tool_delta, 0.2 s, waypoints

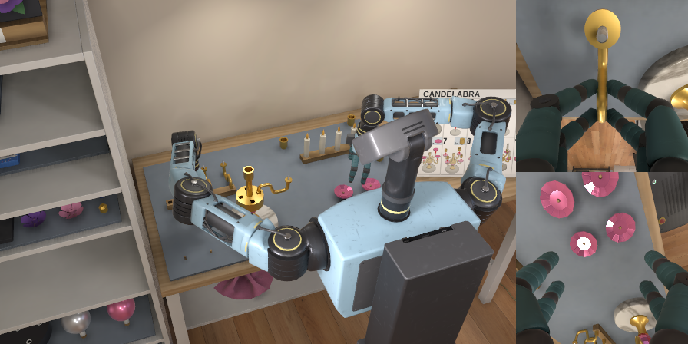R 278 1107 1208, -10 100 1, -12 0 -99, 88, tips 19 -52 131, 19 52 132, -19 51 131, -19 -52 132. L -218 1183 1122, 8 96 -27, 95 0 30, 5, tips 19 11 130, 19 -10 131, -19 -10 131, -19 11 131. Base. Camera 1285, -2 68 73, 100 3 0

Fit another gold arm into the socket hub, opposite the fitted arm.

R500500500500500500501t500500500i500501500m500501501r500500500 L480513459491501472495t500485493i500524486m500522488r500478488 B500500500
